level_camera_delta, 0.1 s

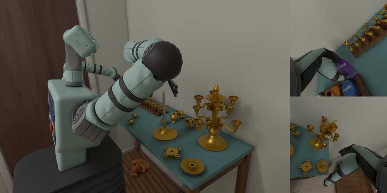R 58 245 708, 1 100 0, 100 -1 -6, 81, tips 13 -10 103, 18 89 104, 3 90 105. L -189 439 1408, 0 100 5, -73 3 -68, 42, tips 14 -11 104, 18 -66 105, 3 -66 105. Base. Camera 580, -2 33 94, 100 6 0

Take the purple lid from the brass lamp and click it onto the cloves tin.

R500500500t500500500 L467491539501485501485t502477495i499514497m501507498 B500500500
